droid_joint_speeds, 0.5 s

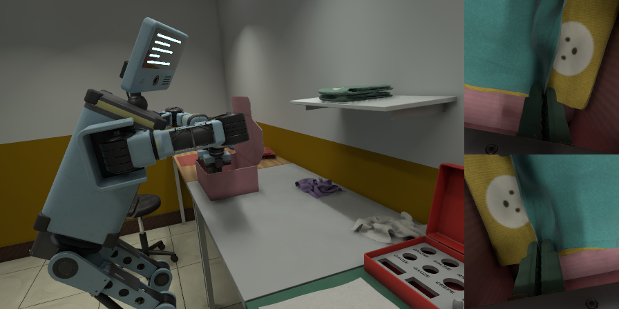R joints 125 3 -101 97 93 -72 5, 416 87 56, -1 11 -99, 100 -2 -1, 3. L joints 126 52 -104 126 88 -75 -17, 414 195 55, 0 -9 -100, -100 0 0, 4. Torso joints 354. Base. Camera 152 -1118 466, 26 94 -24, 95 -29 -10

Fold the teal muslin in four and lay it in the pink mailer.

[0.01, 0.00, 0.00, 0.02, -0.01, 0.00, 0.02, 0.95, 0.00, 0.01, 0.01, 0.02, -0.01, 0.00, 0.01, 0.95, 0.001, 0.000, 0.000, 0.000]
